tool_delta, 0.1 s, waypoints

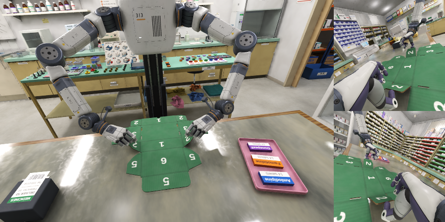R -198 521 548, 50 87 6, 77 -41 -48, 29, tips 15 16 107, 16 77 108, 6 44 74, -10 40 66, -21 39 60. L 89 522 580, -50 86 -6, 64 41 65, 27, tips 16 -18 106, 16 -77 108, 6 -43 74, -10 -40 66, -22 -40 59. Base. Camera 569, -3 53 85, 100 5 0

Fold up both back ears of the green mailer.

R530535516504497501491t501506499i501494498m501500497r500500497l501500497 L530464515496497500491t501494499i501506498m500500497r500500497l500500497 B500500500
